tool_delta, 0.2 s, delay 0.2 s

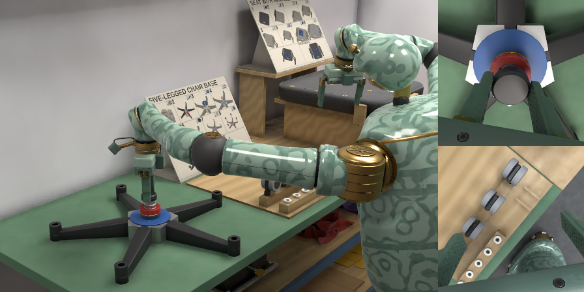R 376 484 1852, -5 97 22, 98 0 19, 110. L -185 643 1492, 0 100 1, 7 -1 100, 40. Base. Camera 758, 0 32 95, 100 0 0

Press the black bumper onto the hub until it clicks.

R500500500 L497500511500500500460 B500500500
